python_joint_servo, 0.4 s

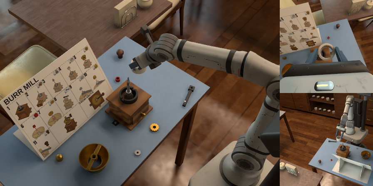R joints -20 -5 107 -17 44 28, 545 130 280, 60 1 -80, 1 -100 -1, 59. Torso joints 329. Camera -115 705 1245, 45 -40 -80, -65 -76 1
arm.servo_j([-0.349, -0.083, 1.868, -0.288, 0.764, 0.493])
arm.gripper.move(0.059)
torso.move(0.329)

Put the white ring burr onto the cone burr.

arm.servo_j([-0.527, 0.000, 1.762, -0.503, 0.925, 0.923])
arm.gripper.move(0.047)
